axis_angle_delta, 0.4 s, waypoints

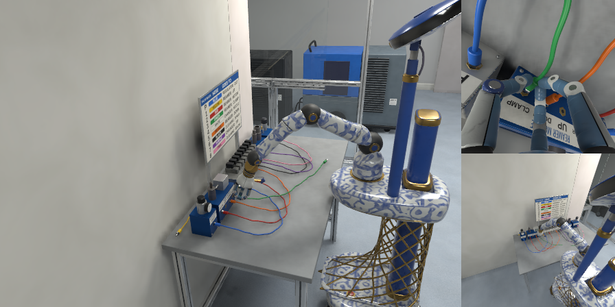R 649 237 875, 36 0 -93, -10 99 -4, 6, tips 0 -18 146, 7 4 144, -2 6 143. Base. Camera 40 1712 1928, 36 -82 -45, -93 -36 -7

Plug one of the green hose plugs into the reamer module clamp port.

position: 1.5 0.0 0.2; rotation: 0.01 1.00 0.01 3.2; gripper: 3.0; thumb: 0.0 2.9 -1.8; index: -3.2 -1.8 -3.1; middle: 2.7 -2.0 -2.8
base: 0.0 0.0 0.0
